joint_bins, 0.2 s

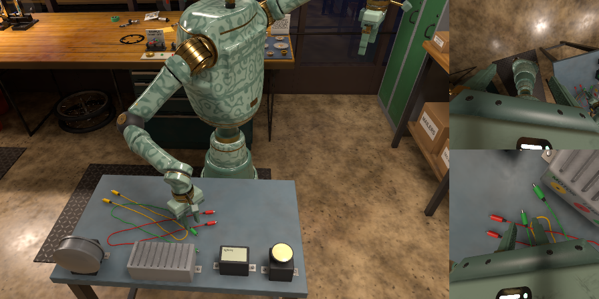R joints -36 45 34 106 81 -93 30, 235 -559 58, 14 -4 -99, -22 -97 0, 32. L joints 126 20 -106 70 161 -120 88, 511 133 477, 0 0 -100, 0 -100 0, 110. Torso joints 435. Base. Camera 723 -1021 937, -45 61 -65, 83 56 -4

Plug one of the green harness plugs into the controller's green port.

132 127 123 122 124 132 122 47 128 128 128 128 128 128 128 255 128 128 128 128
